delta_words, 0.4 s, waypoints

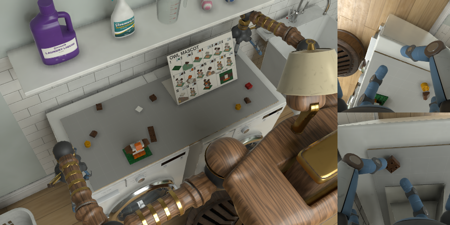R 501 1597 1557, 0 100 -1, -32 -1 -95, 44, tips 0 -32 179, 146 0 157, 0 32 178, -146 0 157. L -348 1553 656, 0 100 0, -99 0 -15, 44, tips 0 32 178, 146 0 158, 0 -32 179, -146 0 157. Base. Camera 1674, 4 83 56, 100 -5 0

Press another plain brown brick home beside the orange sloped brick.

R left 5 down 12 away 3 tipaway 1 close 1t500501500i500500500m500500500r500500500 L right 0i499500500m500500500r501500501 B500500500
